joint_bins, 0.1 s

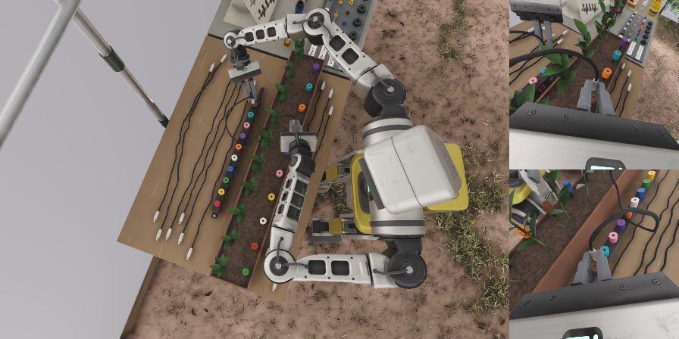R joints 82 60 -108 57 -33 94 -123, 418 -355 112, -28 74 -61, 94 35 -1, 11. L joints 80 5 -98 112 -130 34 35, 271 -224 178, 0 -82 -57, -100 0 0, 10. Torso joints 475. Base. Camera 411 129 1135, 0 -20 -98, -100 1 0

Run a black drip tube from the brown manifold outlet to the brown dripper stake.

122 126 129 122 131 130 121 0 123 129 127 130 119 130 129 0 128 128 128 128
